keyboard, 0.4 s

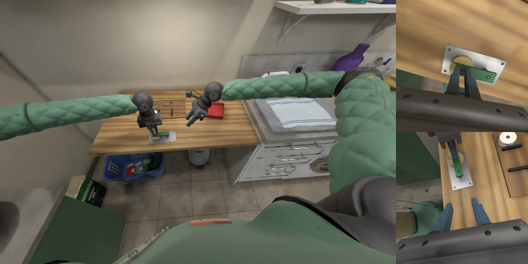R -50 504 498, -59 81 -7, -13 0 99, 40. L -241 569 474, 0 100 0, 98 0 20, 12. Base. Camera 628, 0 77 64, 100 0 0

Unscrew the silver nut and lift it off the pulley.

L> s1 q45 x12
